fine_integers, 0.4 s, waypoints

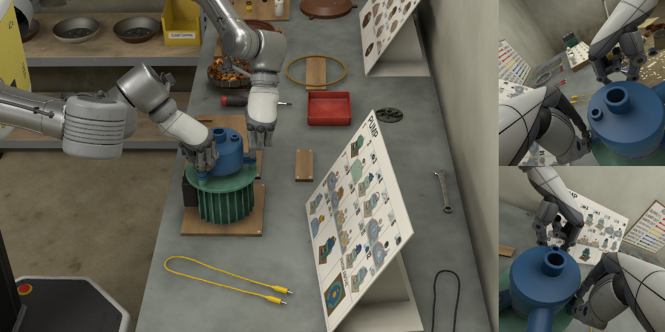R 558 -109 172, 5 10 -99, 90 -44 0, 3, tips 16 36 134, 19 64 134, 7 47 72, -11 45 63. L 668 -48 172, -12 0 -99, -7 100 1, 4, tips 16 -36 133, 17 -65 134, 7 -47 72, -11 -45 63. Base. Camera 798 -1569 1246, -7 80 -59, 100 6 -4
55803,-10868,17233,-26077,-16337,-1449,340,1621,3601,13355,1860,6374,13416,683,4747,7188,-1068,4494,6297,66788,-4808,17169,1100,-30200,-121,367,1628,-3612,13303,1711,-6507,13419,744,-4692,7169,-1069,-4517,6285,0,0,0

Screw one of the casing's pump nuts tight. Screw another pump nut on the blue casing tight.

55784,-11171,17288,-21393,-21754,-1328,0,1712,4864,12989,1885,5463,13143,687,4711,7761,-1062,4414,6872,66627,-4770,17199,8119,-29143,425,0,1827,-5610,12604,2012,-4651,12710,726,-4752,7537,-1062,-4436,6658,-12,0,1
